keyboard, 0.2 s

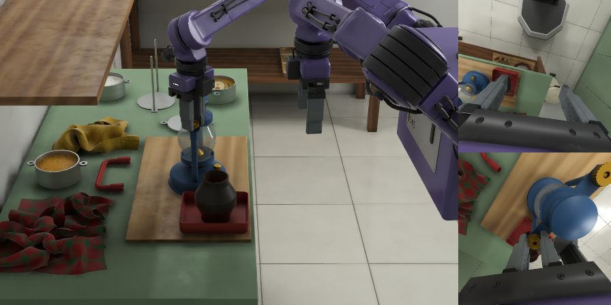R -83 766 1504, 0 100 0, 65 0 76, 23. L 149 640 1287, 0 100 0, 6 0 -100, 94. Base. Camera 972, 0 49 87, 100 0 0

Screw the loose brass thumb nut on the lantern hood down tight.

R> e26 x23
